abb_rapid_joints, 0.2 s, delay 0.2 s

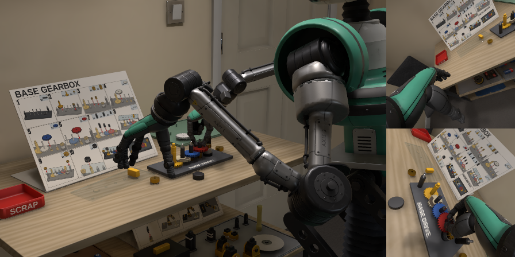R joints 82 37 -93 102 48 -53 48, 530 -27 65, 0 0 -100, 87 49 0, 1, tips 15 34 124, 17 58 125, 6 44 72, -9 40 64, -21 39 58. L joints -21 33 58 134 63 -91 -8, 315 456 174, 0 0 -100, -100 0 0, 96, tips 15 12 123, 21 -106 124, 4 -106 125, -13 -107 122, -28 -104 102. Torso joints 232. Base. Camera -414 1284 580, 57 -77 -28, -80 -59 0
T_ROB_R: MoveAbsJ [82.0,37.2,-92.6,101.9,48.0,-53.1,48.1], vmax, fine, tool0;
T_ROB_R: g_MoveTo 1.4;
T_ROB_R: Set_thumb [15.4,34.5,123.9];
T_ROB_R: Set_index [16.6,58.2,125.3];
T_ROB_R: Set_middle [6.2,43.5,72.1];
T_ROB_R: Set_ring [-9.5,40.3,63.7];
T_ROB_R: Set_little [-21.0,39.1,57.5];
T_ROB_L: MoveAbsJ [-21.4,33.0,58.3,134.2,63.4,-91.3,-7.6], vmax, fine, tool0;
T_ROB_L: g_MoveTo 96.0;
T_ROB_L: Set_thumb [15.0,12.0,123.1];
T_ROB_L: Set_index [21.1,-105.7,124.2];
T_ROB_L: Set_middle [4.0,-106.2,125.3];
T_ROB_L: Set_ring [-12.6,-106.9,121.5];
T_ROB_L: Set_little [-28.2,-104.4,102.2];
Set_torso [232.4];
Set_base [0.0,0.0,0.0];

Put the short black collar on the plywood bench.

T_ROB_R: MoveAbsJ [85.9,38.4,-91.3,105.7,51.2,-57.3,49.3], vmax, fine, tool0;
T_ROB_R: g_MoveTo 0.0;
T_ROB_R: Set_thumb [16.4,46.3,120.2];
T_ROB_R: Set_index [18.0,46.8,121.3];
T_ROB_R: Set_middle [6.3,43.7,67.4];
T_ROB_R: Set_ring [-10.4,40.4,59.2];
T_ROB_R: Set_little [-20.8,39.9,53.9];
T_ROB_L: MoveAbsJ [-21.6,32.8,58.1,134.1,63.2,-91.1,-7.8], vmax, fine, tool0;
Set_torso [233.7];
Set_base [0.2,-0.1,0.0];
